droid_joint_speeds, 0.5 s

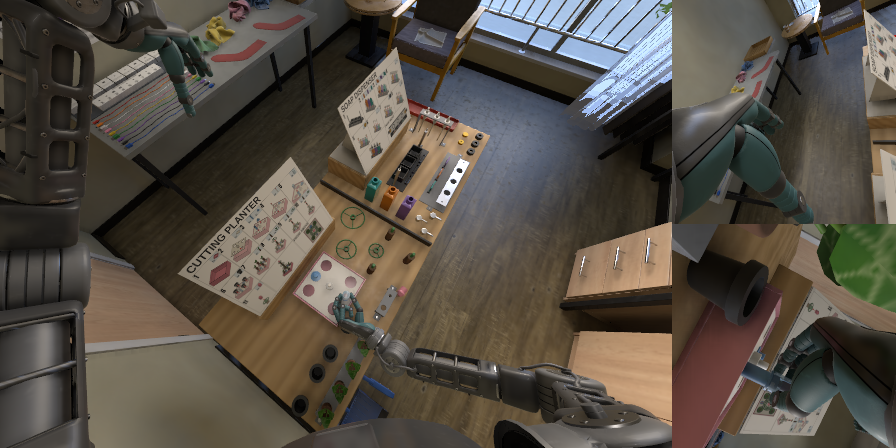R joints -10 40 -68 101 -113 -37 46, 292 -56 109, 98 1 -18, -1 100 0, 19, tips 15 28 124, 23 62 125, 5 62 125, -10 43 56. L joints 79 27 -43 77 50 -94 22, 679 185 600, 0 0 -100, -98 18 0, 96, tips 15 12 123, 21 -106 124, 4 -106 125, -13 -107 122. Torso joints 553. Base. Head -10 66. Camera 219 -10 894, 40 -7 -91, -17 -99 0

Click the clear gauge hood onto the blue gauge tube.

[0.02, -0.01, -0.02, -0.04, -0.02, -0.02, 0.04, 0.96, 0.000, 0.000, 0.000, 0.000, 0.000, 0.000, 0.000, 0.000, 0.000, 0.000, 0.000, 0.000, 0.00, 0.00, 0.00, 0.00, 0.00, 0.00, 0.00, 0.00, 0.000, 0.000, 0.000, 0.000, 0.000, 0.000, 0.000, 0.000, 0.000, 0.000, 0.000, 0.000, 0.000, 0.000, 0.000, 0.000, 0.00, 0.00]
